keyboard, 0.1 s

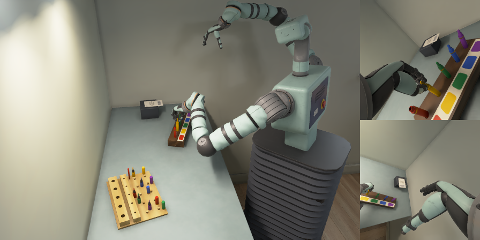R 158 439 1477, 0 100 0, -78 0 63, 81, tips 13 -10 103, 18 89 104, 3 90 105. L -24 821 1389, -11 98 14, 84 16 -51, 3, tips 12 -32 104, 20 -48 106, 6 -49 105. Base. Camera 934, -1 51 86, 100 2 0

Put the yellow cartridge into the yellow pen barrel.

L> r5 z13 thumb 0 6 0 index 0 -6 0 middle 0 -5 0
